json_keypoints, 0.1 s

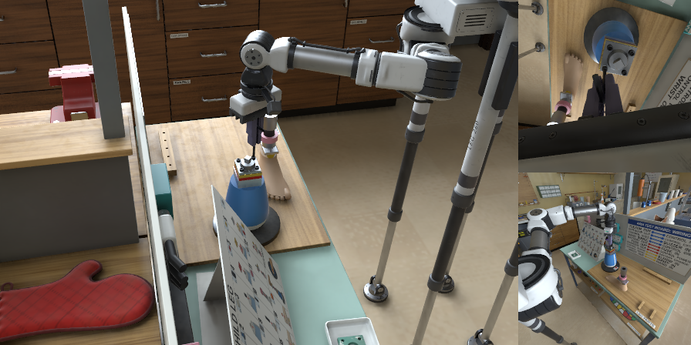R 719 169 1064, 1 -1 -100, 89 45 0, 4. Base. Camera 988 1281 1865, -19 -76 -62, -97 23 3
{"arm": {"points": [718.0, 170.3, 1183.8, 708.2, 163.9, 1063.8, 730.0, 174.8, 1063.9]}, "base": [0.0, 0.0, 0.000]}

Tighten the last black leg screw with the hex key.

{"arm": {"points": [718.7, 170.8, 1179.8, 709.1, 170.0, 1059.8, 729.2, 168.8, 1059.9]}}
